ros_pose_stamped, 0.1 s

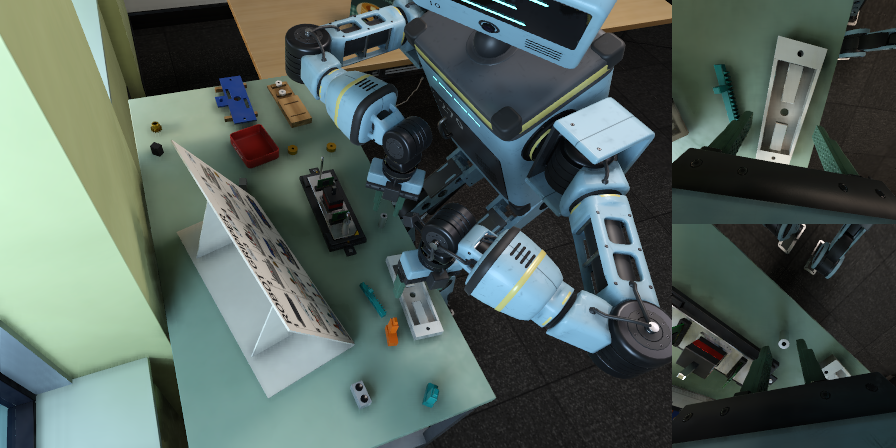R 349 72 69, 0 0 -100, -74 68 0, 34. L 383 263 50, 0 -1 -100, -98 22 0, 82. Base. Camera 801 544 874, -33 -48 -81, -89 46 9
right_pose: {position: {x: 0.3493, y: 0.0721, z: 0.0693}, orientation: {x: -0.402, y: 0.916, z: -0.002, w: 0.001}}
right_gripper: {position: 0.0343}
left_pose: {position: {x: 0.3826, y: 0.2630, z: 0.0497}, orientation: {x: 0.624, y: -0.781, z: 0.004, w: 0.001}}
left_gripper: {position: 0.0817}
base: {forward: 0.0000, left: 0.0000, turn_left: 0.000}

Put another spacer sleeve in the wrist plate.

right_pose: {position: {x: 0.3497, y: 0.0719, z: 0.0658}, orientation: {x: -0.402, y: 0.916, z: -0.002, w: 0.001}}
left_pose: {position: {x: 0.3826, y: 0.2629, z: 0.0498}, orientation: {x: 0.624, y: -0.781, z: 0.004, w: 0.001}}
